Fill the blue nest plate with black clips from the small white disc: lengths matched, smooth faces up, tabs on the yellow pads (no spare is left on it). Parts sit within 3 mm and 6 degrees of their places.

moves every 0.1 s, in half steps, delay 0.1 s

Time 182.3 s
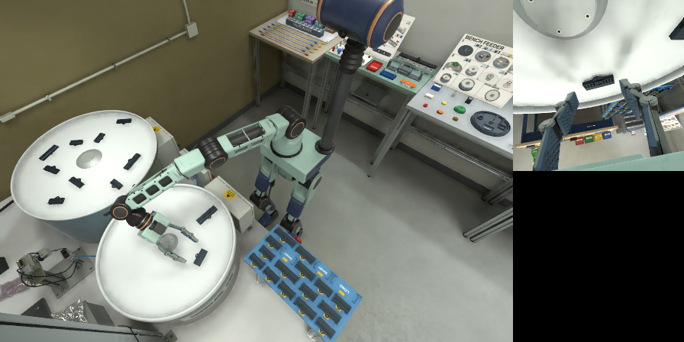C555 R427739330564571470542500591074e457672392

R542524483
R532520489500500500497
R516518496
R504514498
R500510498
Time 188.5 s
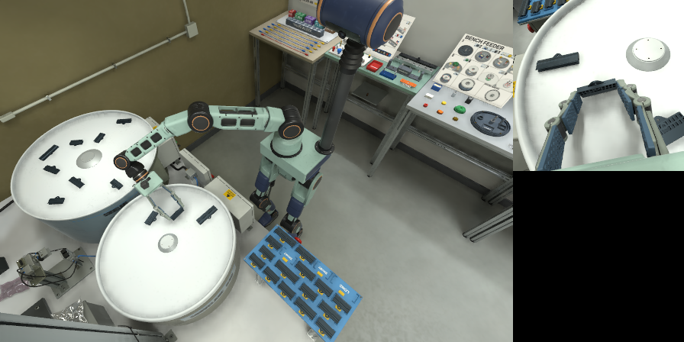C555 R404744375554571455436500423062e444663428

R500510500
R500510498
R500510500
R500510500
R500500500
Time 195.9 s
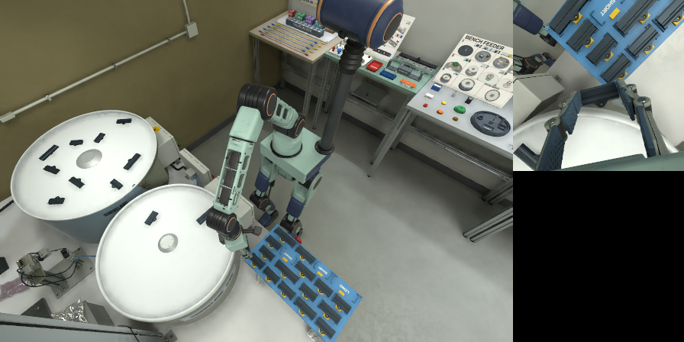C555 R486736330522597507527501404062e499618394

R608518481517462460500e480566436
R600520486519462462500e490576430
R594520488519464466500
R578522492519470472500
R564522494517476478500
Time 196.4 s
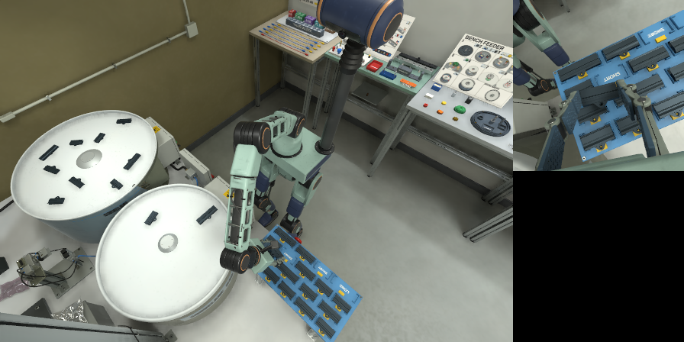C555 R515741325547580537561501421062e495640373

R548522497514480482500
R532520497510486488500
R520520500506492492500
R512514500504496496500
R504506500
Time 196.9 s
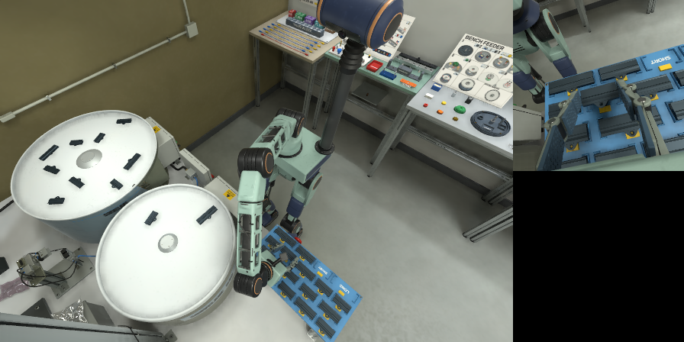C555 R523746324550571550570500429062e496652366

hold
hold
R500510500
R498518500500500498500
R498520498
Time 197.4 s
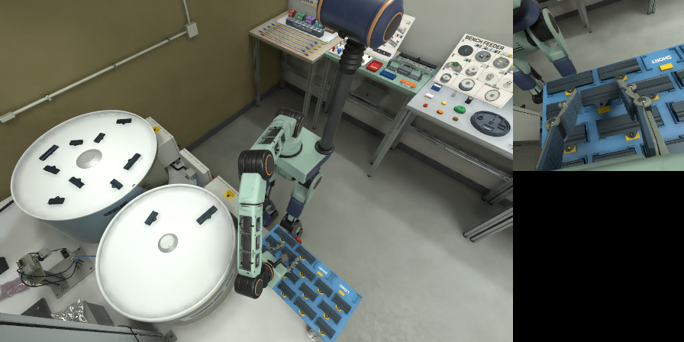C555 R523748324550571550571500429062e496654365

R498516498
R500512500
R500510500
R500506500
hold
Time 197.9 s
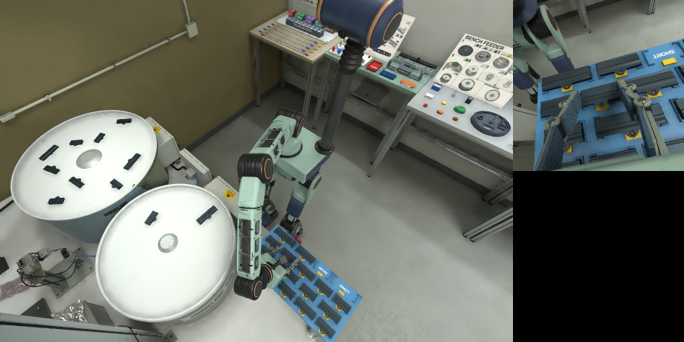C555 R523751324550570550571500429062e496657364

hold
R500500500500500500514
R500500500500500500504
R500498500
R500490500
R500480500
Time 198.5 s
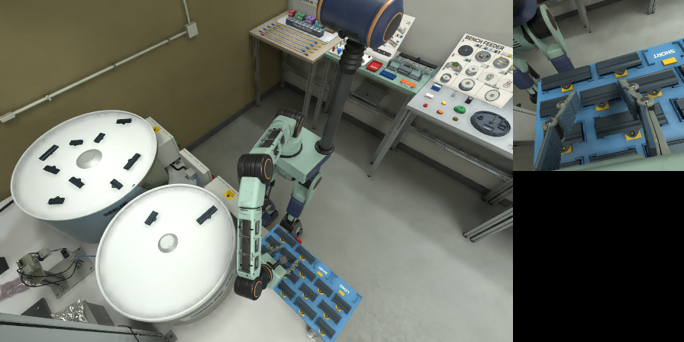C555 R523751324550570550571500429067e496657364

R496470502498500500500
R486462504496504502500
R458460511490512510500
R430466520484518518500
R403470528481524524500
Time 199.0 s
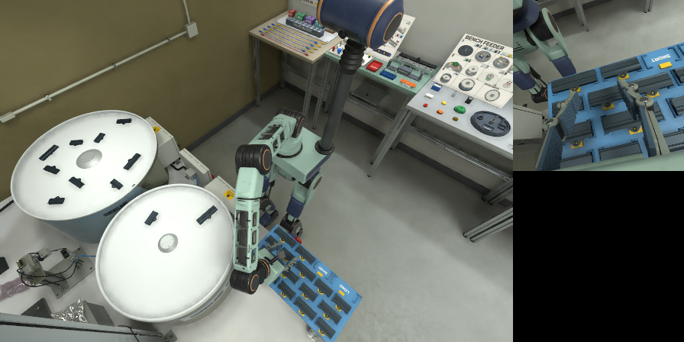C555 R517742326549576543566500425066e493643373

R389476531479528531500e492404578
R379480533477532535500e504408580
R379484535479532537500
R379488535483530538500
R379490533485530540500
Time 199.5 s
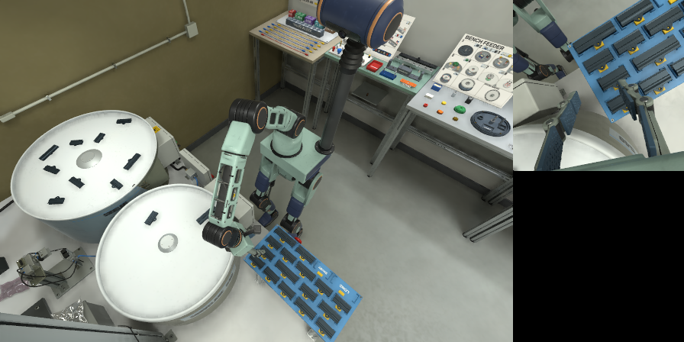C555 R486737335531594514543499410066e493621393

R379490533487530540500
R379490535489530540500
R377494535491532542500
R377496535493532542500
R379496535497532544500
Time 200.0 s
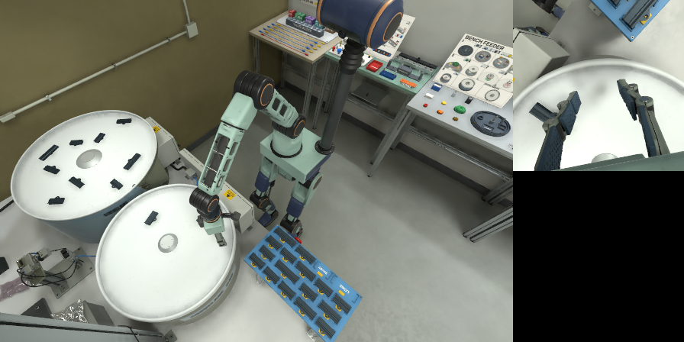C555 R456735344500600500517500402066e497613402

R377498535499532544500
R379498533501530544500e523514461
R377500535505530544500e523526443
R377502535507532544500e518542428
R379506535509532544500
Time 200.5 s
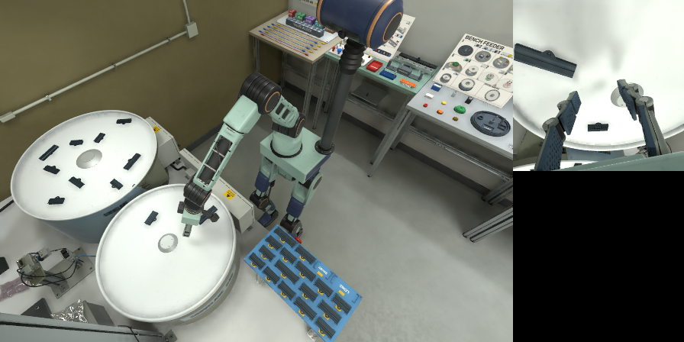C555 R423734354462593505488500401066e501615396

R393508531511528540500
R411508524511522534500
R426510520509518528500
R446514513506514520500
R464516509506508514500
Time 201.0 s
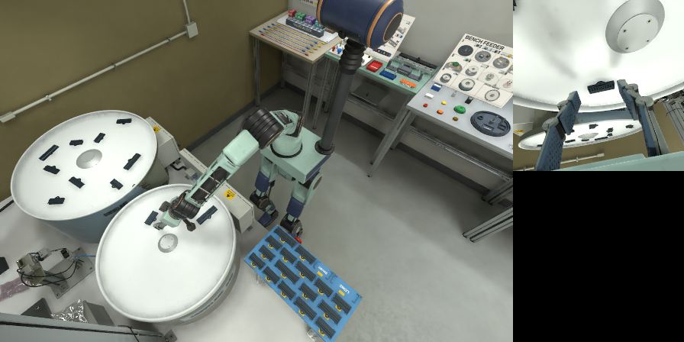C555 R396736362439576524464500407067e502631378

R480516504504504510500
hold
hold
R500500500
hold
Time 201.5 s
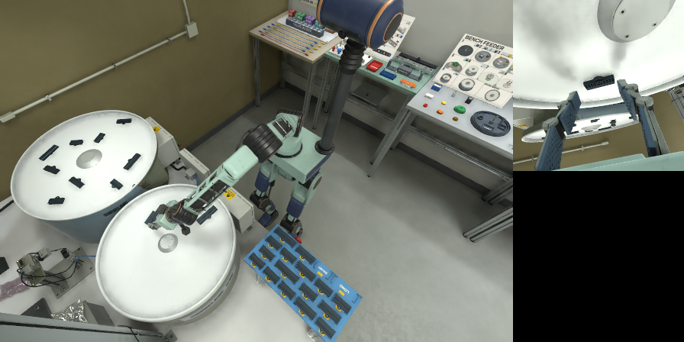C555 R391739364435571529460500409066e501638372

R496504500500500500509
R478512507
R460522515
R456526517
R466522513
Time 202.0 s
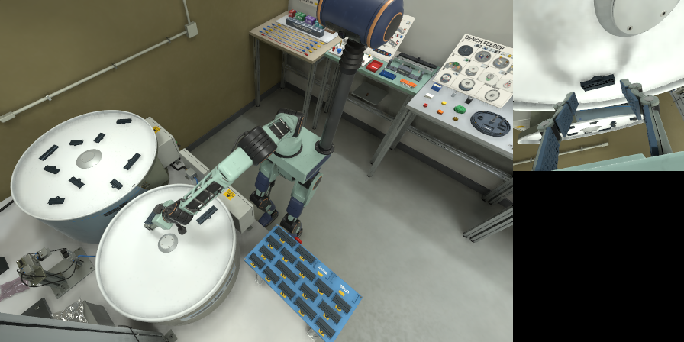C555 R384743366435571529459500409075e495642372

R482518506
R494514500
R500512500
R500506500
hold
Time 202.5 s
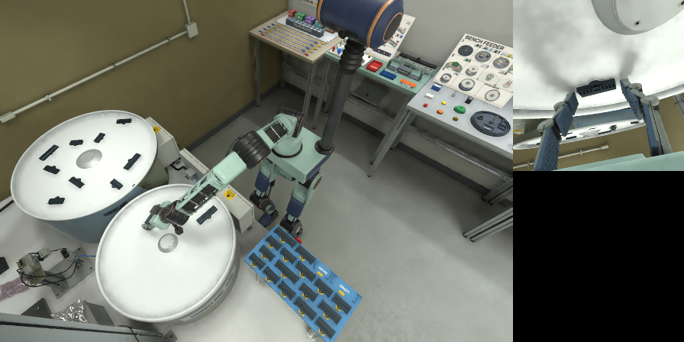C555 R381746367435571529460500409076e493644372

R500500500
hold
hold
R500500500500500500483
hold
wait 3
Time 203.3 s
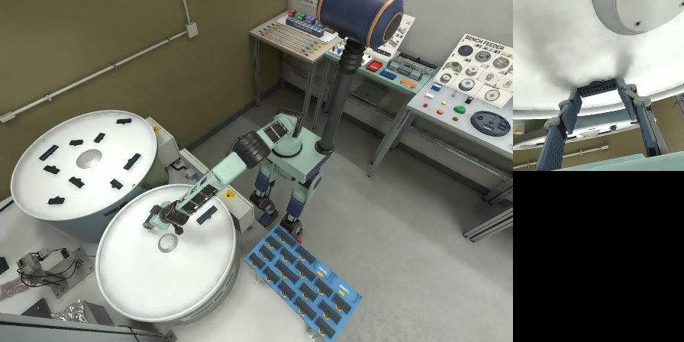C555 R381746367435571529460500409062e493645372

hold
R500496500500500500495
R500488500
R502474500
R504462498500500498500
R516460494496498488500
R534464485489498476500
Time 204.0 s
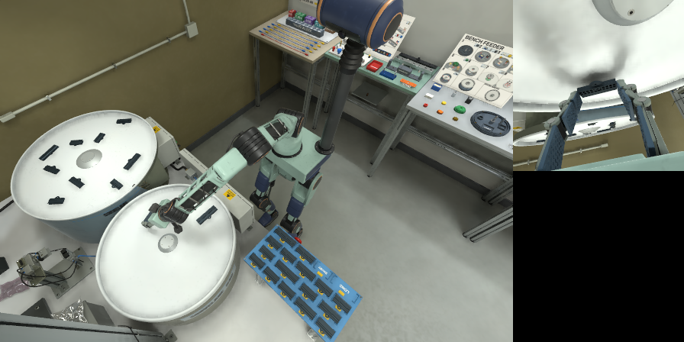C555 R382740367436572528460500408062e493638376

R549470475485496464500
R563474466483492454500
R569480464481492450500e462460573
R571486464481492448500
R571492462483492448500
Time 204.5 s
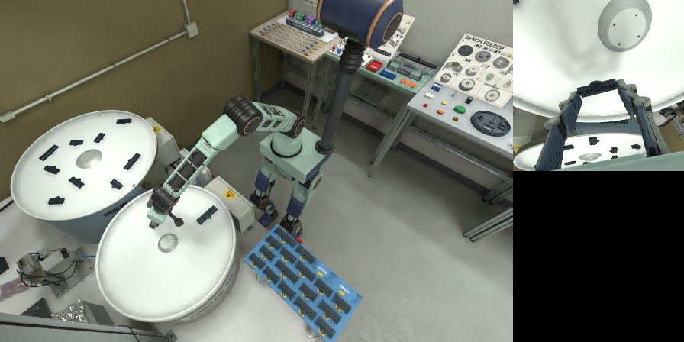C555 R396733360461591515464500407062e487626391

R571496462483492448500
R573498464483492446500
R573502464483492446500
R573506464485492446500
R573508464485492446500
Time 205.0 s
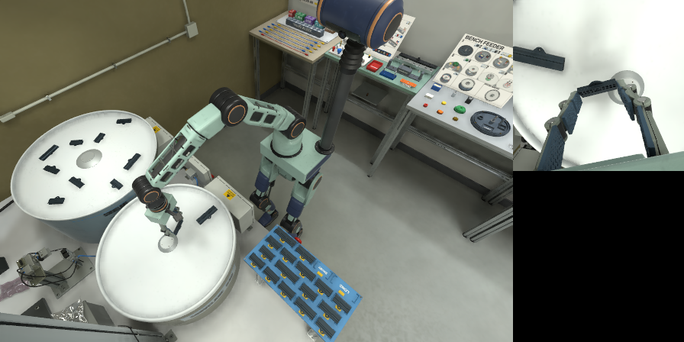C555 R415732351506600499472500404062e475629401

R573512464487492446500
R573516464487492446500
R567520466489492450500
R559524473491494456500
R549530479493496464500
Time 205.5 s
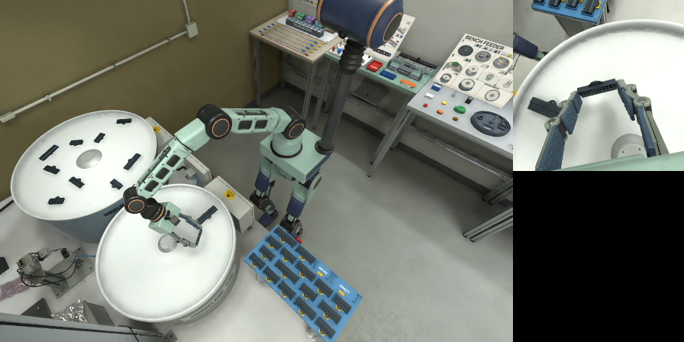C555 R436736340554583490481500402062e460649400

R538534483493496472500
R524532489496498480500
R512528494498498490500
R506518498500500496500
hold
